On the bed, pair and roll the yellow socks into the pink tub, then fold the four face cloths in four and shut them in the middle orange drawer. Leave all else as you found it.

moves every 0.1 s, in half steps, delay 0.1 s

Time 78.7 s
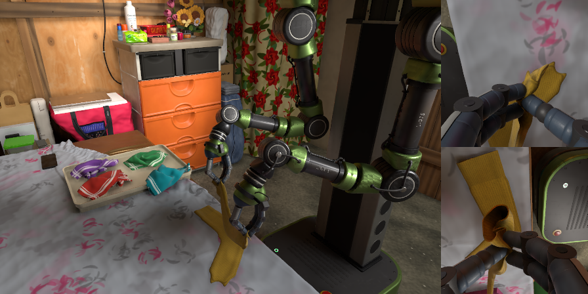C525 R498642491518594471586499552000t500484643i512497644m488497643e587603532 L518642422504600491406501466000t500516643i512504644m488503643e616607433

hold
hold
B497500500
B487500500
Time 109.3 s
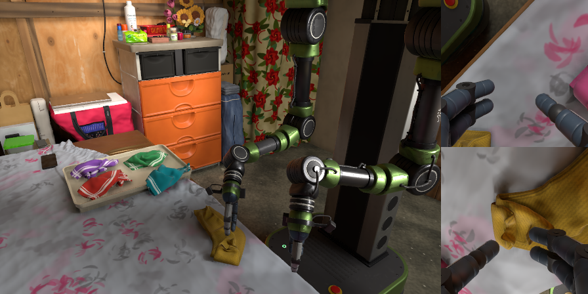C525 R503660444494594465516535592032t500475645i512524647m488524647e574607537 L547650403500600500473500404045t500532646i512470646m488470647e634607441

R495498457540502492500
R494504456539502493500
R495510457540500492500
R495514457540500492500
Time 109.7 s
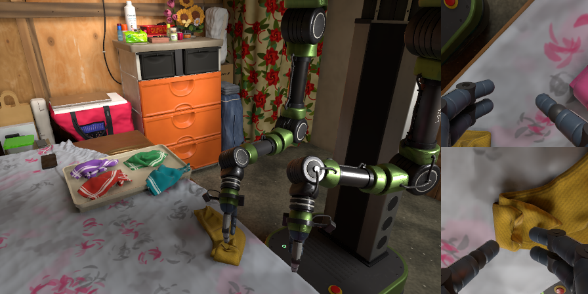C525 R502661438498599487518513597032t500475645i512524647m488524647e564607527 L547650403500600500473500404045t500532646i512470646m488470647e634607441

R496520460540500492500
R497524463539500493500
R497530470536500494500
R497536477531500495500
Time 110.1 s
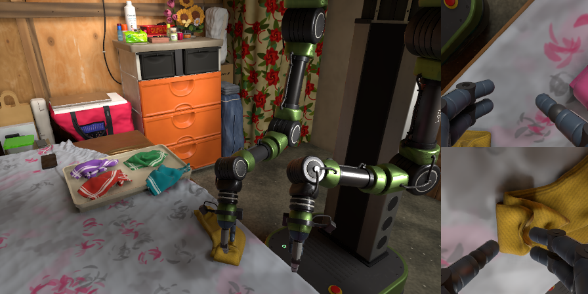C525 R502665432502600509518491598032t500475645i512524647m488524647e555604514 L547650403500600500473500404045t500532646i512470646m488470647e634607441

R500536484523500497500
R499532490515500498500
R500522496
hold
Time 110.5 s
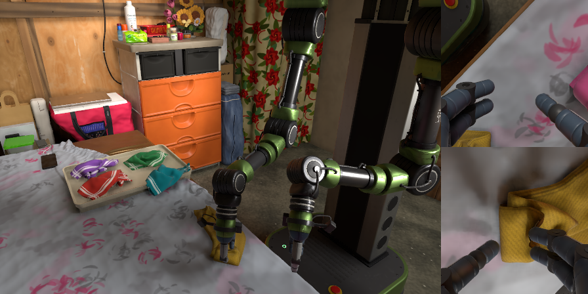C525 R502671430504598520518479596032t500475645i512524647m488524647e551601507 L547650403500600500473500404045t500532646i512470646m488470647e634607441

hold
hold
hold
R500506500
R500512500
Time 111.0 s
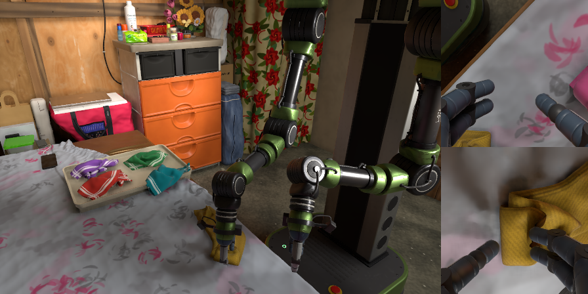C525 R502671430504598520518479596032t500475645i512524647m488524647e551601506 L547650403500600500473500404045t500532646i512470646m488470647e634607441

R500518500
R501520503
hold
R501508503
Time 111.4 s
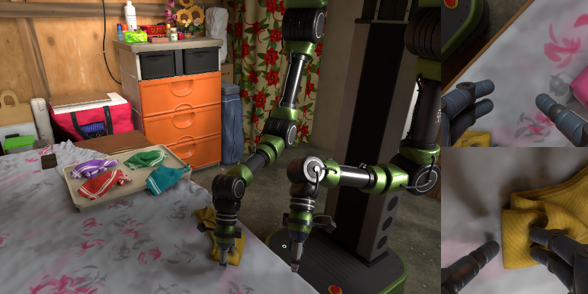C525 R502674430504598521518479596032t500475645i512524647m488524647e551601506 L547650403500600500473500404045t500532646i512470646m488470647e634607441

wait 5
R502502501
Ri500500499
Rm500501500
R502502501
Ri500501500
hold
R501502503
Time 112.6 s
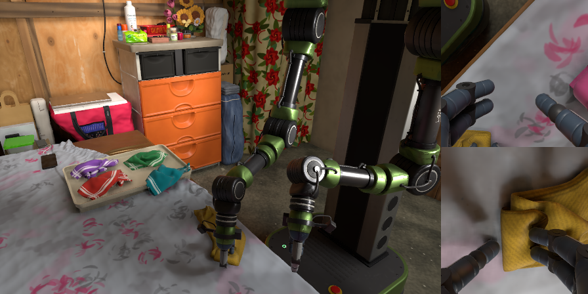C525 R502675430504598520518479596032t500475646i512525647m488524647e551601506 L547650403500600500473500404045t500532646i512470646m488470647e634607441

Rm500500501
Rt500499501i500501501
hold
Rt500504501i500496501m500495500
R501502503505502499500t500505500i500495500m500494500
R501504505508502498500t500505500i500495500
R501502505511500497500t500506500i500494500m500494500
R501502505513500498500t500505500i500495500m500494500
R501502505514500497500t500505500i500494500m500494500
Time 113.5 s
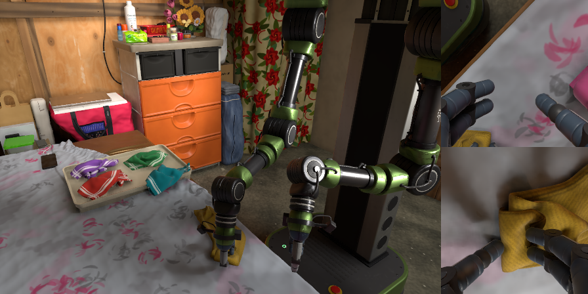C525 R502675430505597524518475595020t500482646i512519647m488519647e550600504 L547650403500600500473500404045t500532646i512470646m488470647e634607441

R501502505514500497500t500505500i500494500m500493499
R501500505514500497500t500505500i500494500m500493499
R501500505514500497500t500505500i500494500m500493499
R501500505513500498500t500505500i500494499m500493499
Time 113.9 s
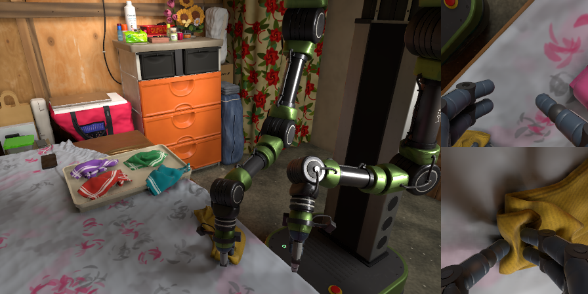C525 R502675431507595532518468593009t500487646i512513647m488514647e548599500 L547650403500600500473500404045t500532646i512470646m488470647e634607441

R501500505513500498500t500505500i500494500
R501500505513500498500t500506500i500493500m500494500
R501502505513500498500t500506499m500494499
Rt500502499i500492498m500494499
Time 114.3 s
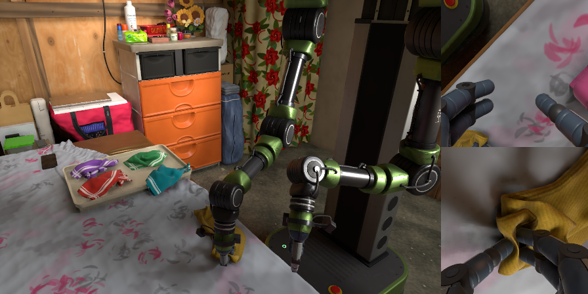C525 R502675432508592539517461590002t500490647i512509648m488510647e546597497 L547650403500600500473500404045t500532646i512470646m488470647e634607441

R501500503i500491498m500493499
Ri500495498m500493499
R501502503m500493499
Rt500505498i500494497m500496498
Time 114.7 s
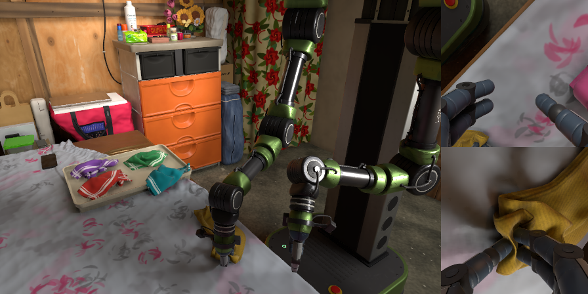C525 R502675432508591541517458589001t500489646i512507648m488507648e546596496 L547650403500600500473500404045t500532646i512470646m488470647e634607441

Rt500515493i500486494m500488494
Rt500525486i500478489m500480489
Rt500530482i500474486m500476487
hold
Rt500526484
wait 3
R501498503495500501500
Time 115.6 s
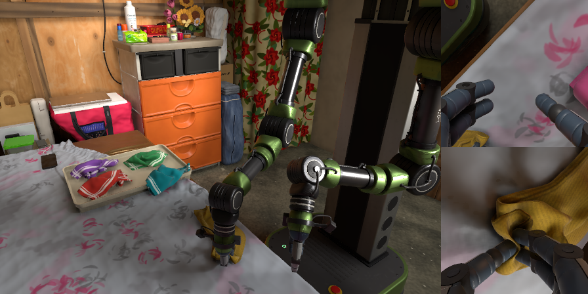C525 R502675432508591541517458589000t500493644i512506648m488506647e546596496 L547650403500600500473500404045t500532646i512470646m488470647e634607441

R501498503489500503500
R502496504480500502500
R501492505474500505500
R501490505468500506500
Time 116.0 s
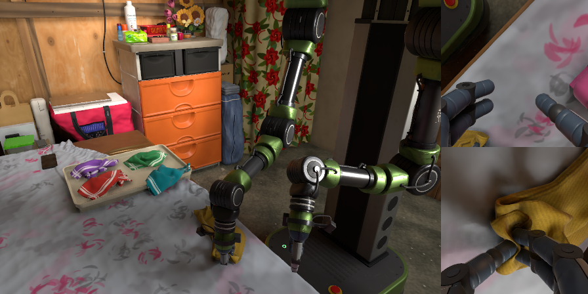C525 R502674433507594534518465592000t500493644i512505648m488506647e548599501 L547650403500600500473500404045t500532646i512470646m488470647e634607441

R501488505465500507500
R501488505464500506500
R501486505463500508500
R501486505463500508500
